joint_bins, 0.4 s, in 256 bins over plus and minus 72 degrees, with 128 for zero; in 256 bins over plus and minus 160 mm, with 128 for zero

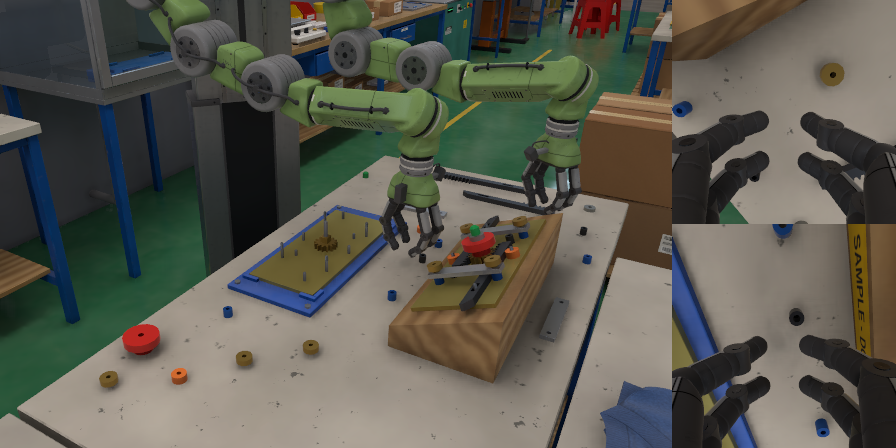R joints -41 41 20 32 141 115 154, 521 183 50, -1 -2 -100, 88 48 -1, 24, tips 18 -20 146, 18 20 146, -18 20 146, -18 -20 147. L joints 35 16 58 25 43 -124 19, 510 501 82, -1 -1 -100, -98 -20 2, 24, tips 18 20 147, 18 -20 147, -18 -20 147, -18 20 146. Torso joints 712. Base. Camera 1412 -290 598, -84 30 -45, 34 94 0

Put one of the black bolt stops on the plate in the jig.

126 138 117 122 133 119 136 49 128 128 128 128 128 128 128 128 128 128 128 128 140 173 79 112 112 158 124 49 128 128 128 128 128 128 128 128 128 128 128 128 128 128 128 128
